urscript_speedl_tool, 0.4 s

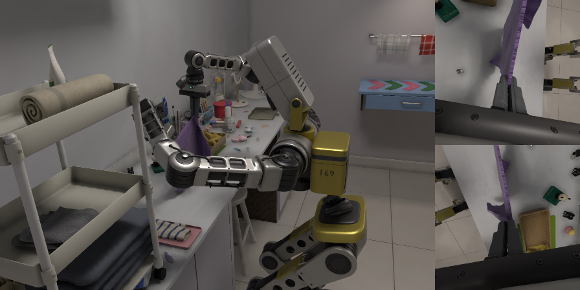R -112 431 1417, -8 100 4, -92 -8 37, 4. L -199 519 1256, 27 87 40, 87 -5 -49, 3. Base. Camera 1492, -2 37 93, 100 6 0

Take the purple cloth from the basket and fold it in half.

speedl(in_tool([0.010, -0.015, 0.036, 0.06, 0.01, -0.01]), a=5) # right
rq_move(240) # right
speedl(in_tool([-0.015, 0.034, -0.050, 0.08, -0.38, -0.09]), a=5) # left
rq_move(255) # left
set_base([0.000, 0.000, 0.000])
